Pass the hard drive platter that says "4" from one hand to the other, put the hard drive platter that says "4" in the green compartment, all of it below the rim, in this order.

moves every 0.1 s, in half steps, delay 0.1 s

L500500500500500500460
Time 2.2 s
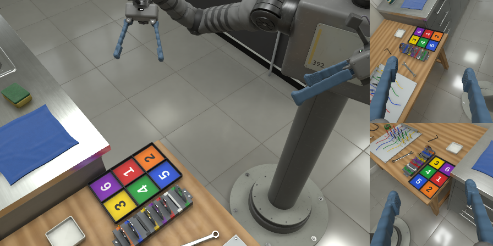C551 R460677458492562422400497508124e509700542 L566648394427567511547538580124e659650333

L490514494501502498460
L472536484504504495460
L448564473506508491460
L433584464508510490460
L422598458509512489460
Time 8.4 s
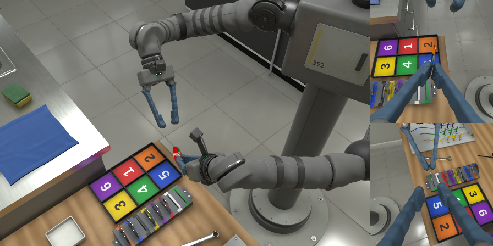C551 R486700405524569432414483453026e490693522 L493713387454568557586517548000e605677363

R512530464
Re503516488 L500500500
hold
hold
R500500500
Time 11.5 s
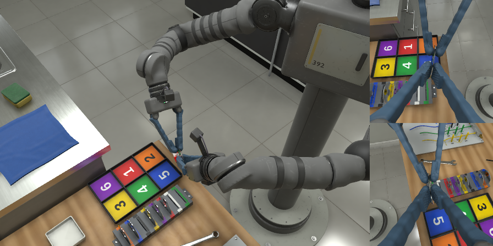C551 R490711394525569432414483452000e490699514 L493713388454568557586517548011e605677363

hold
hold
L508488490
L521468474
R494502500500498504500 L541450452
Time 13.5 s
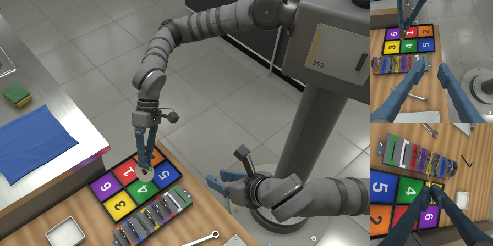C551 R463724387488577437467437430000e484691509 L516698364454568557586517548026e626671345

R467592491501490529500
R480592496
R492574499
R498546499
hold
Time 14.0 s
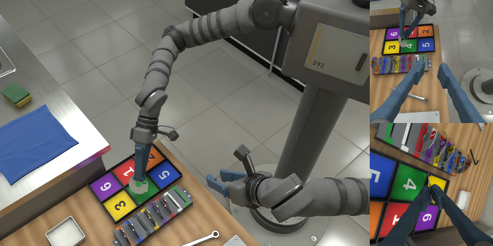C551 R459740386481575436478434428000e488697509 L516698364454568557586517548026e626671345

hold
hold
hold
R500512500
R502524501
R502536501e512520498
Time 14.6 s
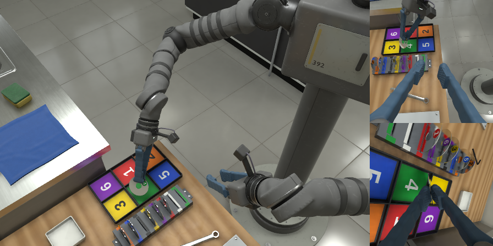C551 R459741386481575437478434428000e488698509 L516698364454568557586517548026e626671345

R502536501e513522499
R500526500
hold
hold
hold
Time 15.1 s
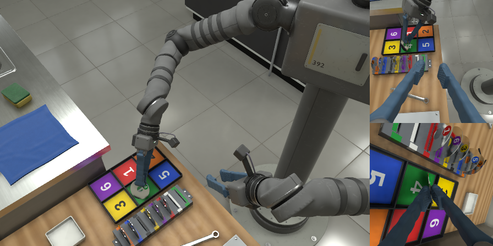C551 R459747386481575436478434428000e490701509 L516698364454568557586517548026e626671345

hold
R500500500500500500540
R500500500500500500540
R500500500500500500540
R500500500500500500540
R500500500500500500532
hold
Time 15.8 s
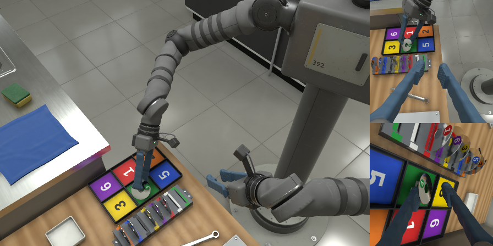C551 R459747386481575437478434428046e490701509 L516698364454568557586517548026e626671345

hold
hold
hold
hold
R500496504
R504488512
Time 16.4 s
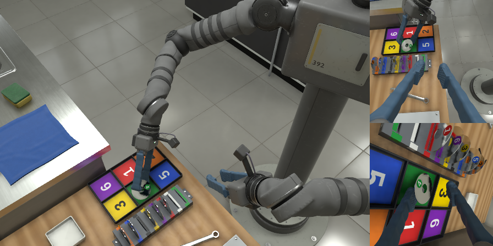C551 R459747386481575437478434428058e490701509 L516698364454568557586517548026e626671345

R507478525
R510466539
R513450548
R517430554
R518414552
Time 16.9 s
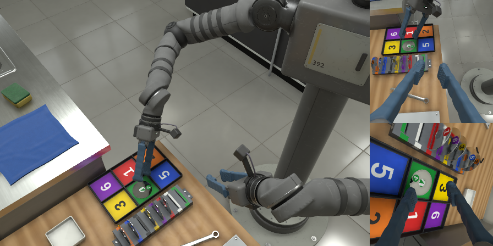C551 R461739394481575436478434428058e488693517 L516698364454568557586517548026e626671345

R516406545e485420548
R513408538e487424538
R510416530
R507436520
R504462512
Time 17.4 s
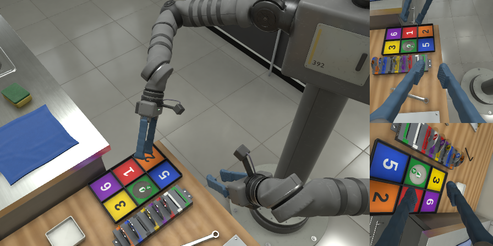C551 R464721401481575436478434428058e486678526 L516698364454568557586517548026e626671345

R502484505
hold
hold
hold
hold
